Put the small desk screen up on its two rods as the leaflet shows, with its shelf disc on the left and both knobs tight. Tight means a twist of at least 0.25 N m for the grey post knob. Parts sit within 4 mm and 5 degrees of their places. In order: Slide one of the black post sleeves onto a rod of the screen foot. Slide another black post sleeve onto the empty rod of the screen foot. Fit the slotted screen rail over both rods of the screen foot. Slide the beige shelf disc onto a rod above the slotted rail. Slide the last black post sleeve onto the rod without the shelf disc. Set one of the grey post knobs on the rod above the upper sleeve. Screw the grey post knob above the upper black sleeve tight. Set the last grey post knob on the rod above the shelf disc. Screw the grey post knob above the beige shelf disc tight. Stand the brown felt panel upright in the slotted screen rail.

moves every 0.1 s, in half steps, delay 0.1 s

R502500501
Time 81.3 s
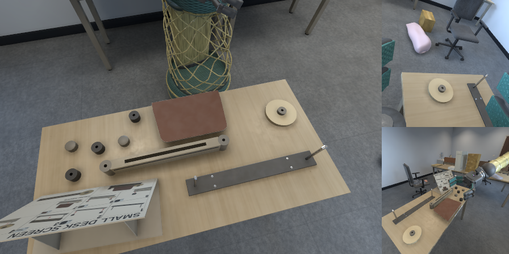C563 R534592405591536477482485403112e365549440

B504500495
B514500482
R500500497 B527499465
B539498450
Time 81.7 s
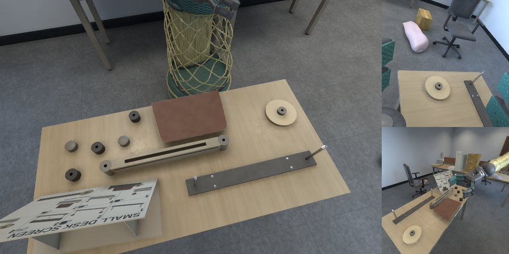C563 R530592401590536474478484404112e364550440

R498502496 B547498441
B550497436
B550497435
B546497443
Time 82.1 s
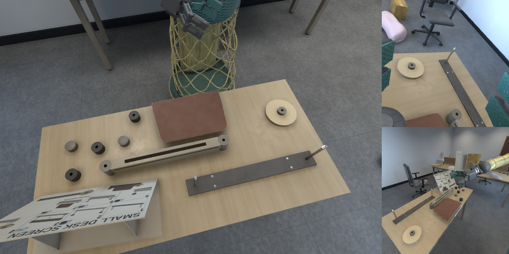C563 R508592379583536458460485409112e353549450

B538498454
R503498502 B526499468
B512500485
R505496506
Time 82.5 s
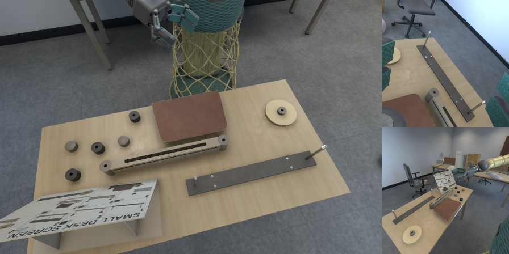C563 R492592367578536448450485415112e346549458

hold
hold
R500502497
hold
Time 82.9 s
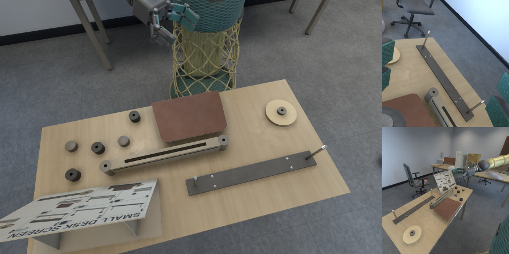C563 R492592367577536448450485415112e346549458

hold
hold
hold
R489504485502504501460e497510498
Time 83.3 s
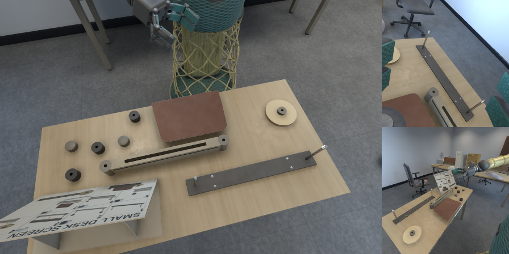C563 R492592367577536448450485415112e346549458

R479506468503508502460e492524494
R472508457506510502460e491534491
R466512451508514503474e491540489
R456516438510518503500e494532488
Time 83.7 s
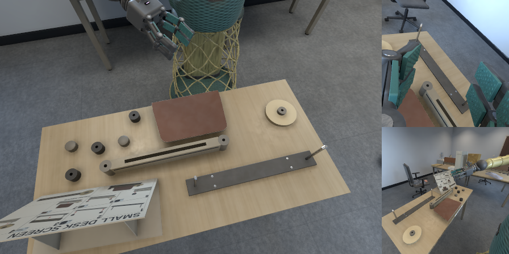C563 R487594360574538444445487418065e345554457

R447518430515522503500e501508488
R444522424519526504500
R441522425522528504500
R442524430525528503500
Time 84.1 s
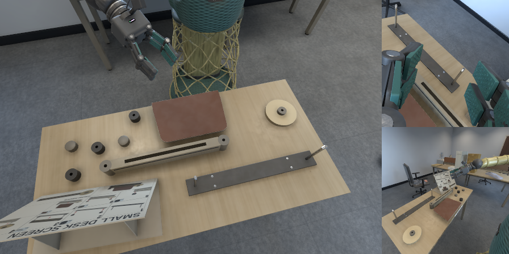C563 R476598344562548438432495427063e345556454

R443524436526528504500
R444526437525528506500
R445526440525528506500
R442528443523528506500
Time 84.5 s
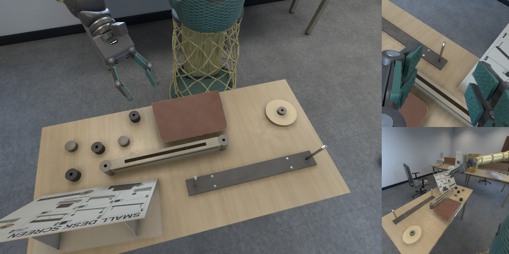C563 R463604330548561437418506443063e349549449

R441528445523528506500
R438530445521528508500
R438532445520530510500
R436536449519532511500
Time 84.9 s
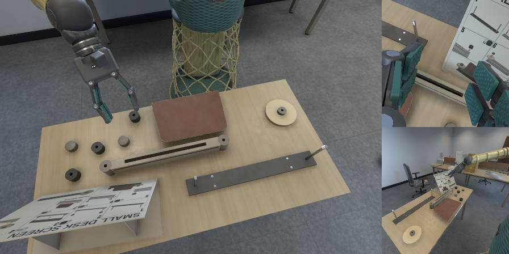C563 R449611317532574441408510462063e354542442

R432538451517532510500
R426542452513534509500
R422544454509534511500
R422550458506534512500
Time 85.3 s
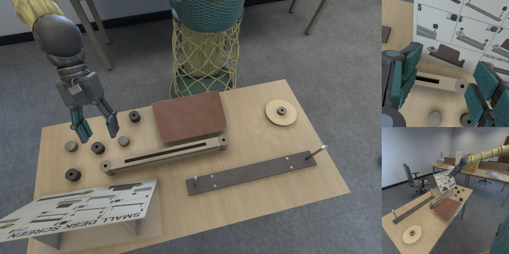C563 R434620306513582445401506487063e361536434

R423550464503534510500e533480465
R431544472500530507500e528482471
R442536480497526508500
R441540487497526508500
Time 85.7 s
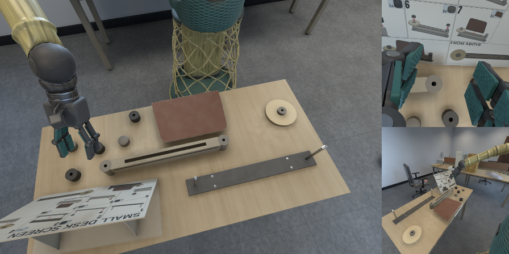C563 R418630299495584446401500510063e367532427

R432548488496528505500
R424558492495528504500
R421564497493528503500
R424566502494528501500
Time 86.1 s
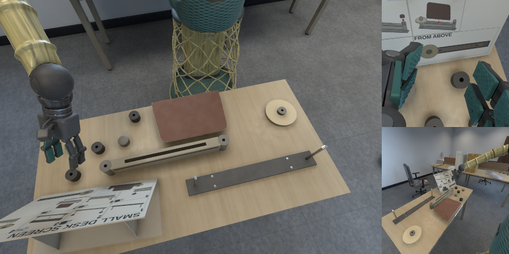C563 R402642296481582446405498531063e368535423

R434568506497526500500
R451560506498520499500
R468552506500514497500
R478544506501510498500
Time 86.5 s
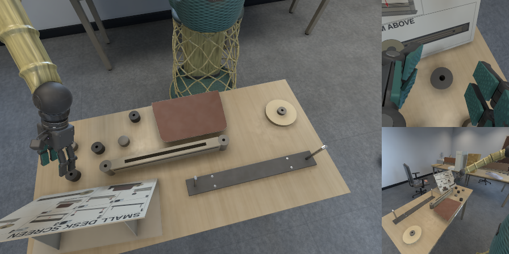C563 R389656297473582449412500547063e366543421

R488536503500508500500
R496520502
hold
hold
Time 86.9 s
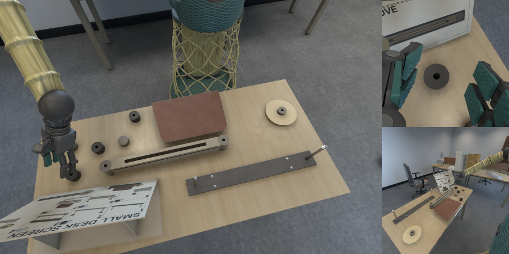C563 R386663298471582451414500551063e366546418

hold
hold
hold
hold
R504498501
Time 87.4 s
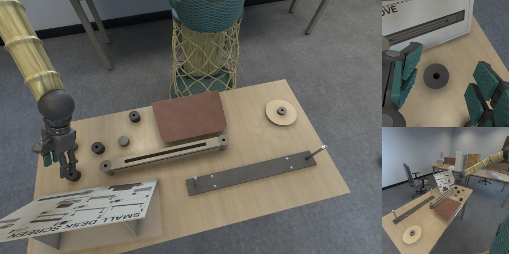C563 R386663298471582450414500551063e366546418

hold
hold
hold
R498518496
R497538490
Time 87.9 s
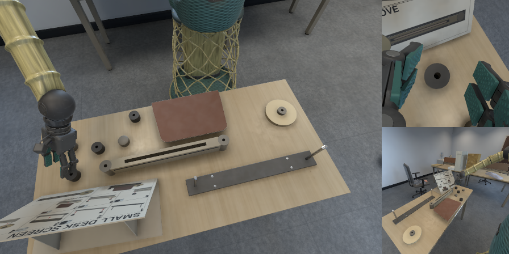C563 R387663298471582450414500551063e366546418

R498554486
R496558485
R495556489500498500500
R496546492
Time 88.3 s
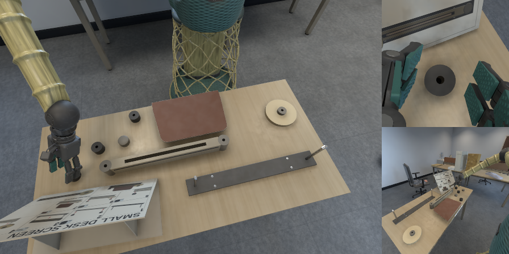C563 R386674295471582451414500551063e368552412

R498528496
R500512497500500500469
R501502498500502500500
hold
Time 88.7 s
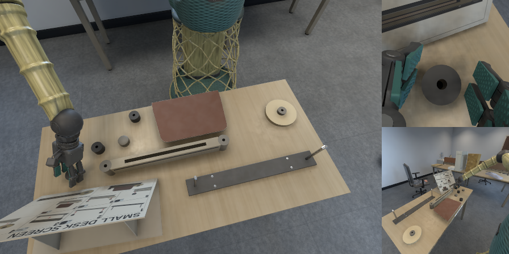C563 R385681294471582451414500550059e369556409

hold
hold
hold
R502496501
R502478501
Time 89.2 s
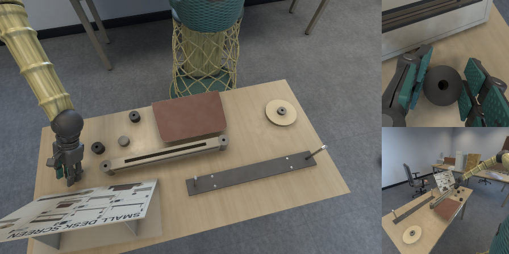C563 R385681294471582451414500551041e369556409

R502460501
R502452501
R502456501
R502474501
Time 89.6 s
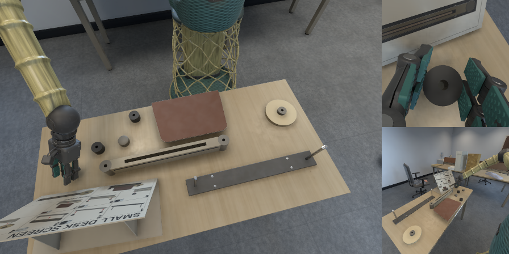C563 R385674294471582451414500551041e369552411

hold
hold
R517490497500498500500
R535480496500496500500
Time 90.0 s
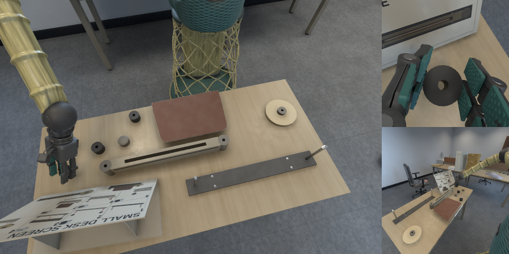C563 R385671294471582451414500551041e368551412

R548474495500496500500
R555474493500494500500
R571470490501490498500
R585468488503488500500
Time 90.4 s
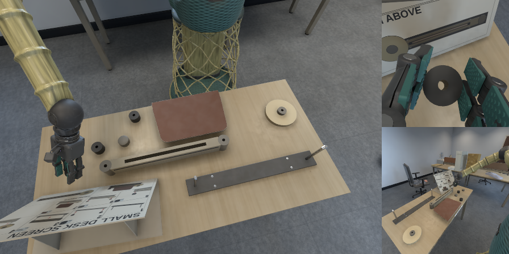C563 R394667293473582450412500548041e371548411

R586468491503488500500
R580472492501488498500
R572478496501488498500
R572482496501488498500
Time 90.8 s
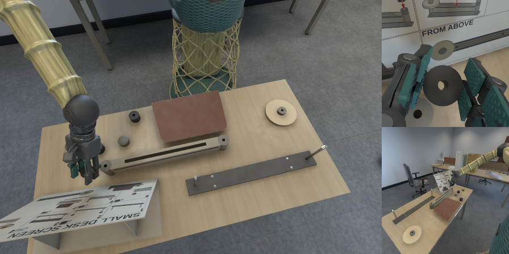C563 R412660290478583449408500540041e378542406

R585480492501486498500
R598478495500482500500
R604478496500480500500
R604478496500482497500
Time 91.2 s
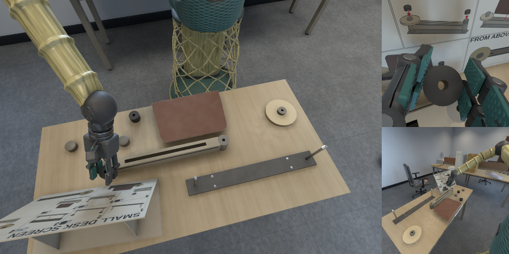C563 R431656289484583447404500529041e385539402

R602478495500482497500
R602478495500480500500
R601476497500482500500
R597474496498484499500
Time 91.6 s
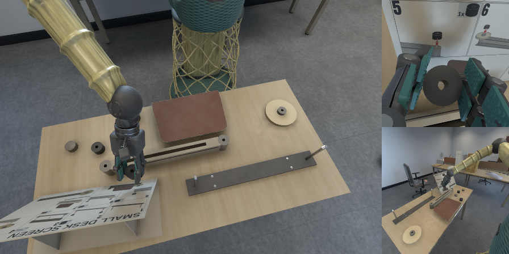C563 R453652288492584446401501515041e394535396

R580474496497486500500
R566476498497488500500
R570472496498486499500
R584466494498486499500
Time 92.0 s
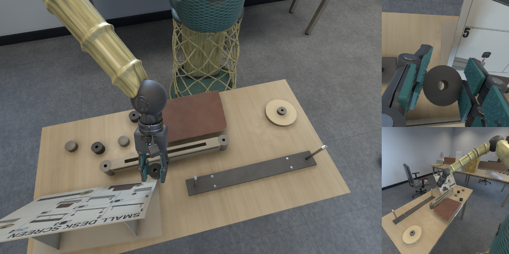C563 R471646288497583444400500505041e403532393

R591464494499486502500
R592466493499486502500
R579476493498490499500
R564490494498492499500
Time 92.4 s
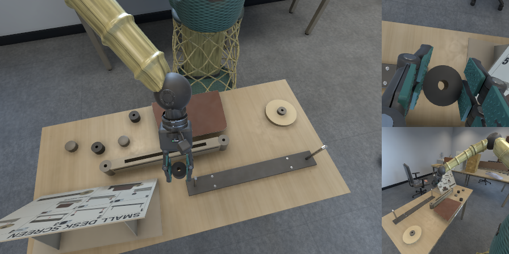C563 R490639286503582443400500494041e413528389

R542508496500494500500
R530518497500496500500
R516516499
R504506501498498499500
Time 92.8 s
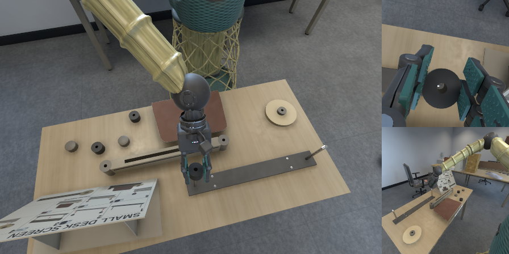C563 R501640285506582443401500490039e420529385

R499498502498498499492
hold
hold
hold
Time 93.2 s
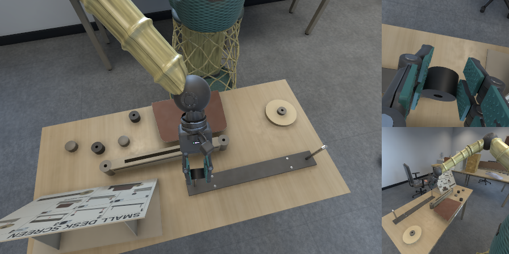C563 R501641285507582443401501489039e419529385

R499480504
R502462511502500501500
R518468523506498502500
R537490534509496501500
